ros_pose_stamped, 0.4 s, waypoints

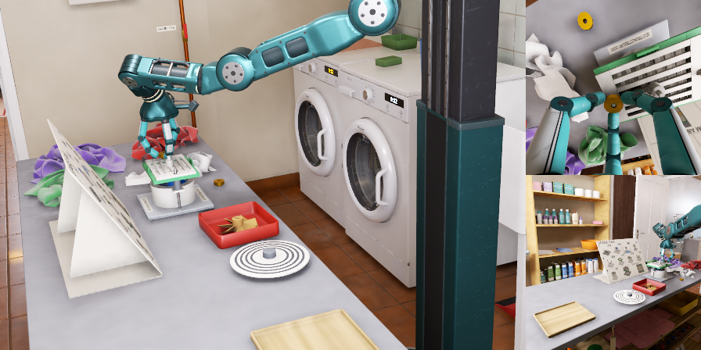R 556 -304 944, 0 0 -100, 70 72 0, 28, tips 0 -23 151, 19 11 152, -19 11 151. Base. Camera 625 1483 1514, -17 -92 -35, -98 20 -7
pose: {position: {x: 0.5558, y: -0.3038, z: 0.9439}, orientation: {x: 0.375, y: 0.927, z: 0.000, w: 0.001}}
gripper: {position: 0.0281}
thumb: {thumb_x: 0.0000, thumb_y: -0.0229, thumb_z: 0.1513}
index: {index_x: 0.0191, index_y: 0.0110, index_z: 0.1515}
middle: {middle_x: -0.0192, middle_y: 0.0111, middle_z: 0.1511}
base: {forward: 0.0000, left: 0.0000, turn_left: 0.000}

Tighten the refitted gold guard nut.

pose: {position: {x: 0.5560, y: -0.3035, z: 0.9440}, orientation: {x: 0.122, y: 0.993, z: 0.002, w: 0.000}}
gripper: {position: 0.0275}
thumb: {thumb_x: 0.0000, thumb_y: -0.0222, thumb_z: 0.1512}
index: {index_x: 0.0185, index_y: 0.0106, index_z: 0.1513}
middle: {middle_x: -0.0186, middle_y: 0.0107, middle_z: 0.1508}
